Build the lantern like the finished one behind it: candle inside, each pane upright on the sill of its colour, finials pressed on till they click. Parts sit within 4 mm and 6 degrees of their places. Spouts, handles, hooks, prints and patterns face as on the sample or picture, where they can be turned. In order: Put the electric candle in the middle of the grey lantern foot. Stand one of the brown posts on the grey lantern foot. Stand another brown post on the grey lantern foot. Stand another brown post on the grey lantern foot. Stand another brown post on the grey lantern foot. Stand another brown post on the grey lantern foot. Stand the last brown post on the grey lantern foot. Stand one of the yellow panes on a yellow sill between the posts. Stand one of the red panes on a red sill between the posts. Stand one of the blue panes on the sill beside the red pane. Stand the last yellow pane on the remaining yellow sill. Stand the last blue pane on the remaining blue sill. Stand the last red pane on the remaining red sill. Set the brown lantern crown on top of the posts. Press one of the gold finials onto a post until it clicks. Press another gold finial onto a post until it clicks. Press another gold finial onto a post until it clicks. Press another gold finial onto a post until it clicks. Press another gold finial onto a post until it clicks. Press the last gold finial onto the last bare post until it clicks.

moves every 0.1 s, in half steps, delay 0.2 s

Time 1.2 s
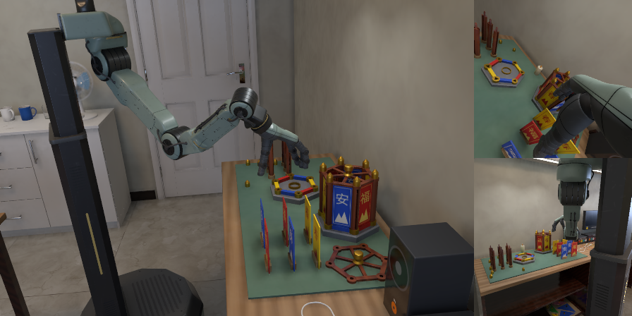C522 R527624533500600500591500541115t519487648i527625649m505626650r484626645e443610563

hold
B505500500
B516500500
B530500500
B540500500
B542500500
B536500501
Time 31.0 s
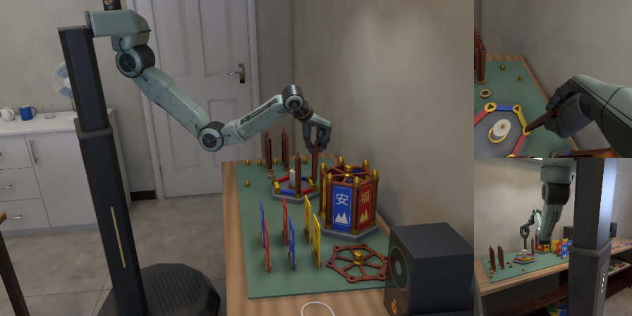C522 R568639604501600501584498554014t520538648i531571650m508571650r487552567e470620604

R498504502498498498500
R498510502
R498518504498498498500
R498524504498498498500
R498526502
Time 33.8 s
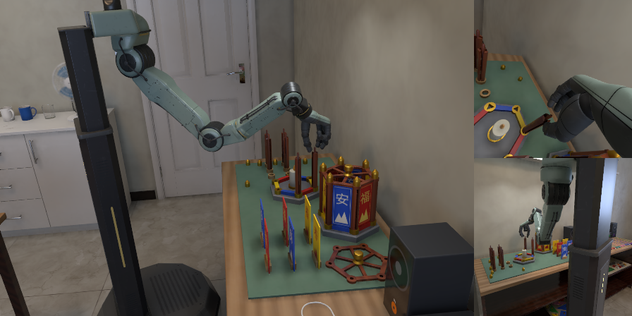C522 R567631605503600499583498556035t519529648i531582650m508583650r487548579e472617604

R480448564500510502500
R472486583500512502500
R467514594500514502500
R467530598500514502500
R469536595502514502500
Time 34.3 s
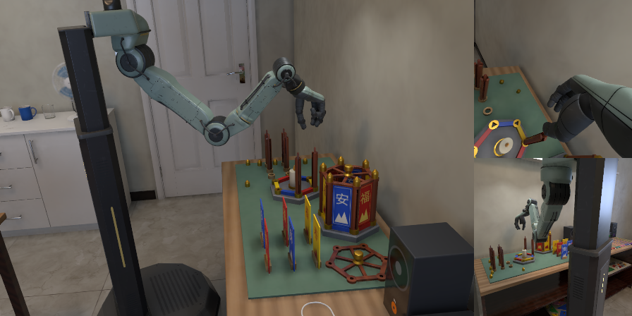C522 R562618621502600499588499548035t519529648i531582650m508583650r487549580e472619614

R469540595502514502500
R469538595500514502500
R467538596500514502500
R469536593502514502500
R472534585502512500500
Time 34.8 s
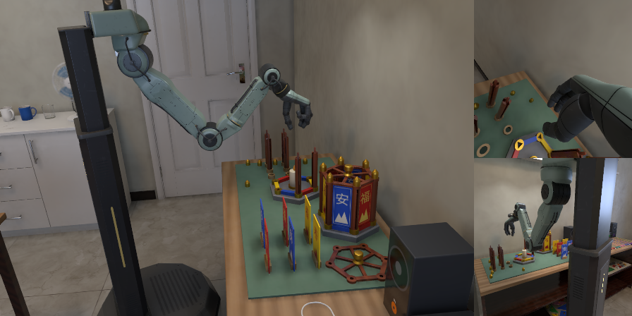C522 R553627647501600499594500535035t519529648i531582650m508583650r487549580e461629629

R477528571500510500500
R481520552500508500500
R487512533
R494508519500502502500
R499504508
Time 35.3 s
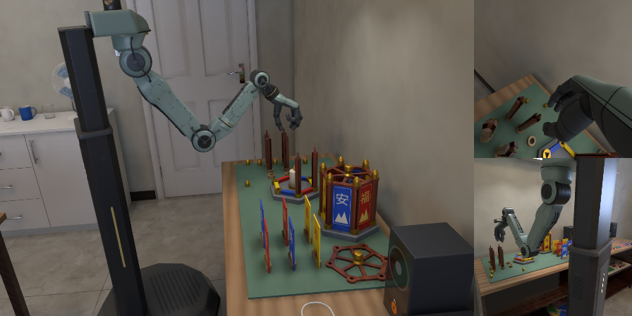C522 R546635667500600499597500526035t519529648i531582650m508583650r487549580e454633637

hold
R500500500502500500500
hold
hold
hold
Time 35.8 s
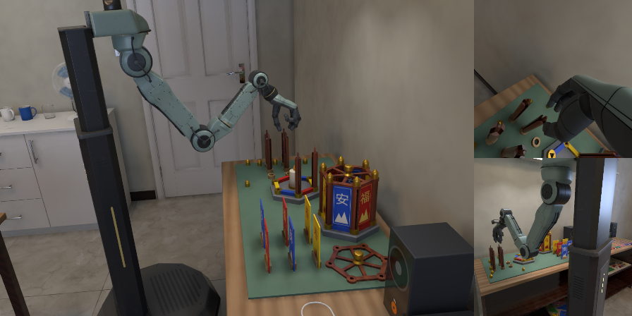C522 R546636668500600500597500525035t519529648i531582650m508583650r487549580e454633638

hold
R500502500e494496499
Re490490497
Re488488497
Re488486497
Re486482497
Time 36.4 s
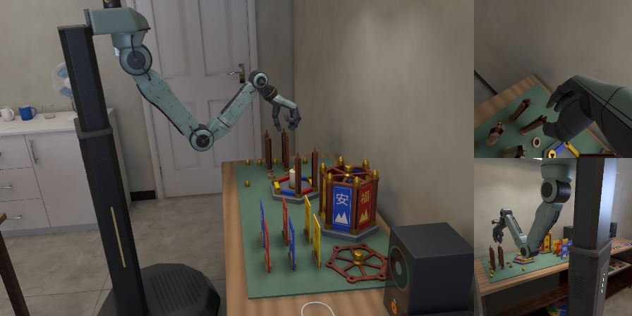C522 R546636668500600500597500525035t519529648i531582650m508583650r487549580e452631637

Re483480496
Re482476496
Re482474496
Re479472494
Re479470494
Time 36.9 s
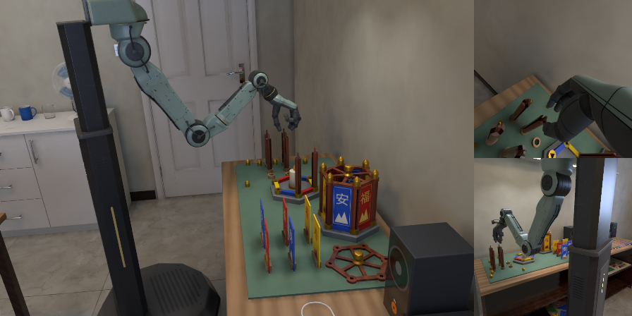C522 R546636668500600500597500525035t519529648i531582650m508583650r487549580e448625636

Re480468496
Re480468496
Re482468496
Re483468496
Re483468496
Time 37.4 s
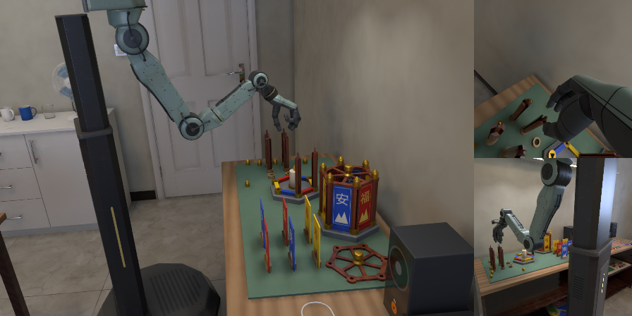C522 R546636668500600500597500525035t519529648i531582650m508583650r487549580e443616635

Re483466496
Re485464495
Re485464495
Re486466497
Re490470497
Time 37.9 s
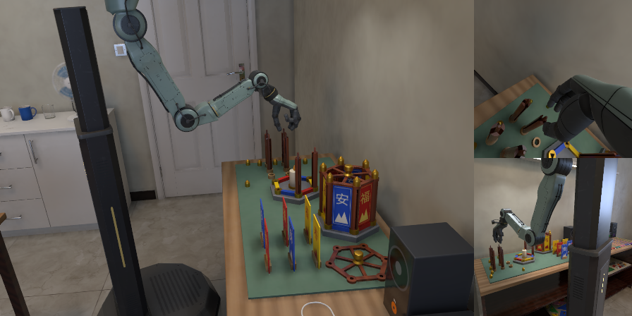C522 R546636668500600500597501525035t519529648i531582650m508583650r487549580e440606634

R500498500e492476499
Re492480499
Re494482499
hold
R500498500e496490500
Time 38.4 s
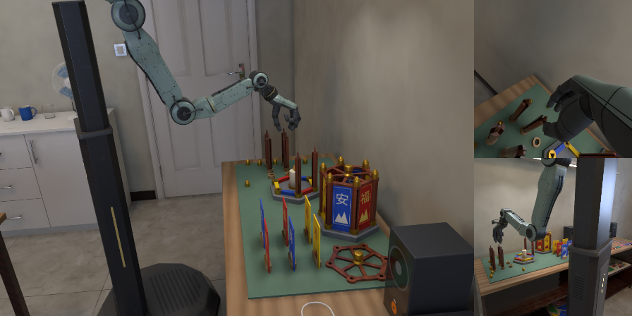C522 R546636668500600500597500525035t519529648i531582650m508583650r487549580e437599633

hold
hold
hold
hold
hold
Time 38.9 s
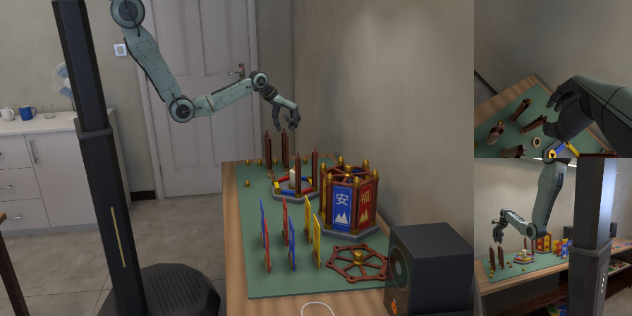C522 R546636668500600500597500525035t519529648i531582650m508583650r487549580e437598633

R502506500500504500500
R504516500500506498500
R504538502500504498500
R502558502500504500500i500499500m500498500
R502558500t500504500i500496500m500495500
R500546500m500495500
